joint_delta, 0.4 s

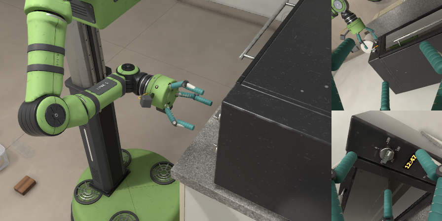R joints 32 49 -95 129 -62 -87 -46, 437 -152 1114, 100 1 0, 1 -84 -55, 95. L joints 147 15 -102 87 -36 98 -111, 350 15 1459, 0 0 -100, 0 100 0, 102. Torso joints 920. Camera 761 -796 1820, -40 59 -70, 84 54 -3

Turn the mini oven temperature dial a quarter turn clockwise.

R461505458534434452487500 L499500499502499498500500 T501
